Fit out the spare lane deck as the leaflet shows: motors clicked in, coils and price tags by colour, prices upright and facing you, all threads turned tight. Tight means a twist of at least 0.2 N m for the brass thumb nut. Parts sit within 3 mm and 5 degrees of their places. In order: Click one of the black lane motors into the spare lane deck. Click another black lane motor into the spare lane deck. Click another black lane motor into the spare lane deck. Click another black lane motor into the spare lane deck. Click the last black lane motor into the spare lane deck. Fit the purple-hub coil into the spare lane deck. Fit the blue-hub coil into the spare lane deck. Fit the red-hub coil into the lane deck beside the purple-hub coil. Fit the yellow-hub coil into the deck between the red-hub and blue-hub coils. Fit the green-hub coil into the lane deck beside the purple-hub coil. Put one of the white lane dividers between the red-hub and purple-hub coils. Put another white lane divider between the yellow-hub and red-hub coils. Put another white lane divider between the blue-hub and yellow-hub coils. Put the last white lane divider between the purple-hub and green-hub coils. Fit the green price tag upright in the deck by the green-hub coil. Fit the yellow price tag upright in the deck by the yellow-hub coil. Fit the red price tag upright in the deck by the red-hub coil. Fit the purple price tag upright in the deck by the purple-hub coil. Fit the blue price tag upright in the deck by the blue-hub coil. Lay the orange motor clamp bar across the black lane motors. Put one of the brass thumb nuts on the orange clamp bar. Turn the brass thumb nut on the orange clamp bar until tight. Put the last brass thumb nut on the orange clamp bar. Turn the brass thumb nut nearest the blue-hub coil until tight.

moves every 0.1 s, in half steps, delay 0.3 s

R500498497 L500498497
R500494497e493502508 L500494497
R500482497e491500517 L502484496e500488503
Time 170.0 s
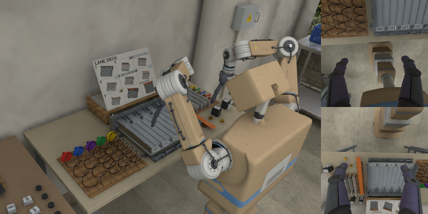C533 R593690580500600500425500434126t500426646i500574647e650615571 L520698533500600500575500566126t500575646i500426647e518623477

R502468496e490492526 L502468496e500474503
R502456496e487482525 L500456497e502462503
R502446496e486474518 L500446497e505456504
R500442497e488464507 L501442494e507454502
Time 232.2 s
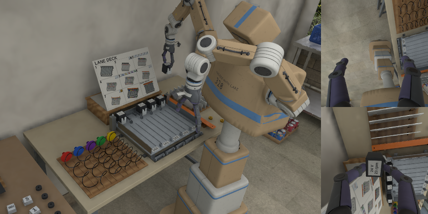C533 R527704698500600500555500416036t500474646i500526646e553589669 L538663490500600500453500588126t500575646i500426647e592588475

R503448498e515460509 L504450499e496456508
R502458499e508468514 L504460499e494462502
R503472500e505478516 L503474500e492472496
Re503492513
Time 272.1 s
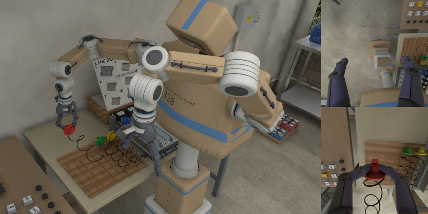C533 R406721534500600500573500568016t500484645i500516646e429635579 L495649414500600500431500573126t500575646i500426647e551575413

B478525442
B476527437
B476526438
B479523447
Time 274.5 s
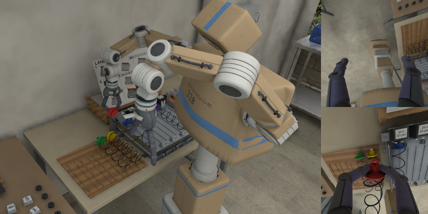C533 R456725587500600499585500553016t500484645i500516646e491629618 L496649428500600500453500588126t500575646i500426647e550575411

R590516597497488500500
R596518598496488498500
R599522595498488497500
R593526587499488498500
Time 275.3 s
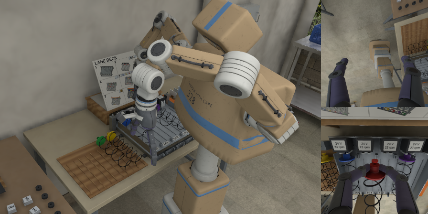C533 R493737627503600497574500567016t500484645i500516646e515615628 L496649427500600500453500588126t500575646i500426647e549575412

R507530502
hold
hold
hold
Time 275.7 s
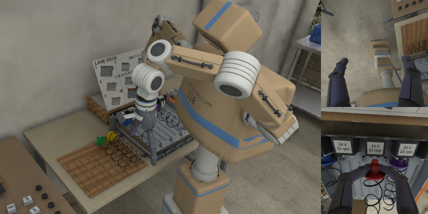C533 R497745631503600496573500569016t500484645i500516646e511620627 L495649427500600500453500588126t500575646i500426647e549575412

hold
R503502498501500502500
R503506498
R502510496501498502500
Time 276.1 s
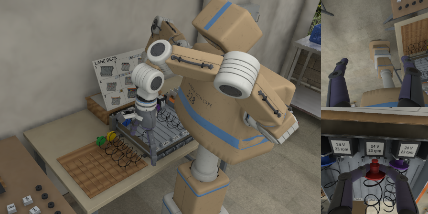C533 R497745631503600497573500568016t500484645i500516646e511620627 L496649427500600500453500588126t500575646i500426647e549575411

R503514498e473516491
R503518498
R504516499
R500508503
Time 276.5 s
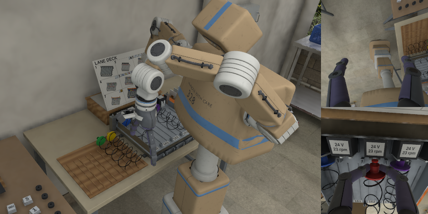C533 R497747630502600497572500569016t500484645i500516646e508622627 L496649427500600500453500588126t500575646i500426647e549575412

R498502504
R500504503
R501510502e478514494
R502516499
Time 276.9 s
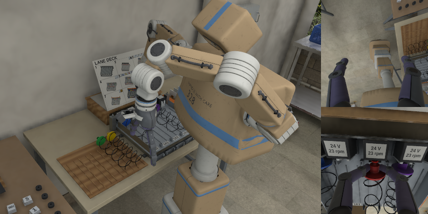C533 R497750631502600497572500569016t500484645i500516646e505624626 L495649427500600500453500588126t500575646i500426647e549575411

R502518499
R502516499
R504512499
hold
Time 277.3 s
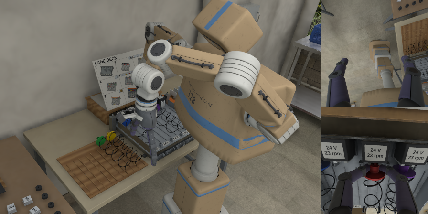C533 R497754631502600497572500569016t500484645i500516646e502627624 L495649427500600500453500588126t500575646i500426647e549575411

hold
hold
R503496500500502500500t500526487i500461477
Rt500509497i500485495
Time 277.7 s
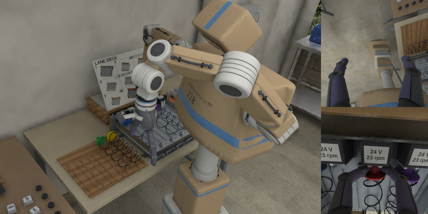C533 R497755631502600498572500569016t500484645i500516646e500629623 L496649427500600500453500588126t500575646i500426647e549575411

Rt500499500i500501500
R502494499t500497500i500503500
R502478499t500496500i500504500e505482504 Le496504505
R502456499t500492500i500508500
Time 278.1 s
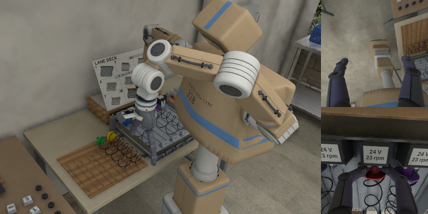C533 R497755631502600498573500568019t500482645i500517646e500629623 L496649427500600500453500588126t500575646i500426647e549575411

R500436497
R493428491i500505500
R479444476
R457466457t500500501
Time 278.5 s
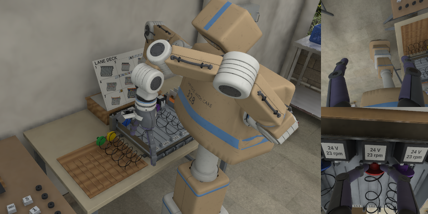C533 R496748631502600498573500568033t500475645i500524646e504622625 L495649427500600500453500588126t500575646i500426647e549575411

R434488435500500500500
R419496421501500502500
R413498410
R415498406501500502500
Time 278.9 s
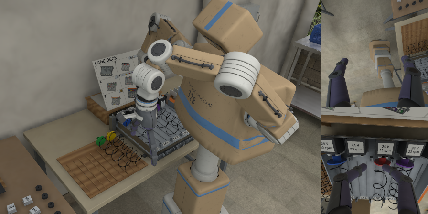C533 R488740623502600498573500568036t500474646i500526646e506617625 L496649427500600500453500588126t500575646i500426647e549575412

R417498402
R420500403501500502500
R424504402
R433512407501500502500
